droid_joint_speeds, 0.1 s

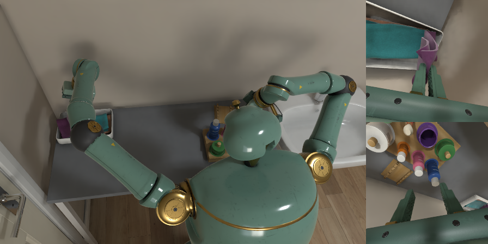R joints 139 43 -75 133 -102 103 -157, 408 -99 221, 32 26 -91, -64 77 0, 48. L joints -30 137 38 65 131 -102 41, 641 517 161, 8 43 -90, -2 90 43, 7. Torso joints 141. Base. Camera -149 337 996, 58 -21 -79, -27 -96 6

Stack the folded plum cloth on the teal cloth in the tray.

[0.02, 0.00, 0.01, -0.01, 0.01, 0.02, -0.01, 0.56, -0.14, -0.03, 0.19, 0.14, 0.01, -0.08, 0.21, 0.93, -0.008, 0.000, 0.000, 0.00]
